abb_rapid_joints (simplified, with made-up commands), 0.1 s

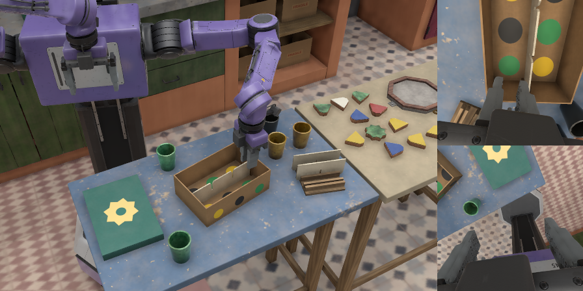R joints 148 9 73 90 113 107 -143, 355 50 346, 0 0 -100, 0 -100 0, 94. L joints 140 82 42 107 -49 -108 -12, 446 431 117, 0 -1 -100, -93 -36 0, 22. Torso joints 741. Base. Camera 1323 226 1010, -72 10 -68, 15 99 -1
T_ROB_R: MoveAbsJ [148.3,8.8,73.0,89.8,113.1,107.1,-143.2], v10, fine, tool0;
T_ROB_R: g_MoveTo 94.0;
T_ROB_L: MoveAbsJ [139.6,82.3,41.8,107.0,-48.8,-108.4,-12.4], v10, fine, tool0;
T_ROB_L: g_MoveTo 21.7;
Set_torso [740.9];
Set_base [0.0,0.0,0.0];

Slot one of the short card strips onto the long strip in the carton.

T_ROB_L: MoveAbsJ [140.4,87.2,42.0,97.5,-50.7,-112.4,-32.2], v400, fine, tool0;
Set_base [-0.1,0.0,0.0];
